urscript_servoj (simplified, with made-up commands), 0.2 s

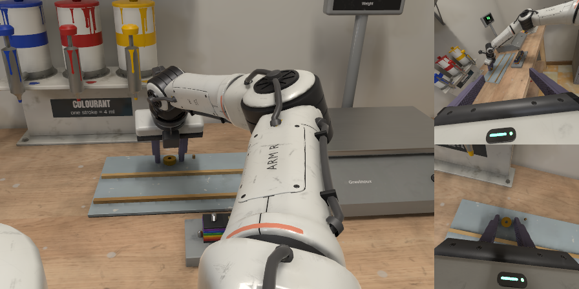R joints 99 32 -115 54 -93 48 36, 756 -342 29, 58 -9 -81, -14 -99 0, 42. L joints 59 37 -21 141 -97 77 4, 362 15 279, 39 -84 -38, -91 -29 -30, 128. Torso joints 315. Camera -45 -192 458, 85 -28 -44, -31 -95 1
right: servoj([1.7214, 0.5657, -2.0007, 0.9368, -1.6181, 0.8291, 0.6248])
right: rq_move(172)
left: servoj([1.0338, 0.6512, -0.3691, 2.4567, -1.7012, 1.3518, 0.0655])
left: rq_move(0)
set_torso([0.315])

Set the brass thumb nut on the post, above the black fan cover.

right: servoj([1.7178, 0.5660, -2.0015, 0.9374, -1.6209, 0.8245, 0.6276])
